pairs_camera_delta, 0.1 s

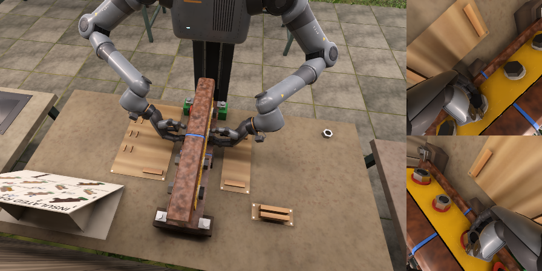R -80 -15 803, 99 13 -8, -5 75 66, 30, tips 16 23 123, 26 69 124, 6 69 124, -13 40 61. L 39 0 793, -99 -13 9, 1 -62 -78, 30, tips 17 -22 124, 26 -70 125, 6 -67 125, -13 -40 61. Base. Camera 795, 0 -51 -86

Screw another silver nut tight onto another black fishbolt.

R: position x=+0 y=+0 z=+1 rotation rx=+16.7 ry=+2.0 rz=-1.5 grip=-15 thumb thumb_x=+4 thumb_y=+31 thumb_z=-10 index index_x=-1 index_y=-14 index_z=-4 middle middle_x=+0 middle_y=-16 middle_z=-6 ring ring_x=+0 ring_y=+0 ring_z=-2 | L: position x=+0 y=+0 z=-1 rotation rx=-16.7 ry=-2.4 rz=+1.4 grip=-15 thumb thumb_x=+3 thumb_y=-33 thumb_z=-11 index index_x=-1 index_y=+18 index_z=-6 middle middle_x=+0 middle_y=+16 middle_z=-7 ring ring_x=+0 ring_y=-1 ring_z=-3 | base forward=+0 left=+0 turn_left=+0.0
